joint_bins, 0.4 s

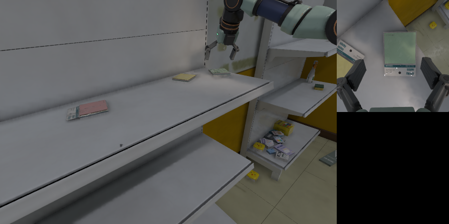R joints -7 28 84 -13 -91 39, 583 14 1206, 39 -18 -90, -56 -83 -7, 96. Torso joints 585. Base. Camera 103 632 1357, 73 -50 -47, -59 -80 -6

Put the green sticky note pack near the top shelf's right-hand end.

128 130 124 128 130 128 255 128 128 128 128
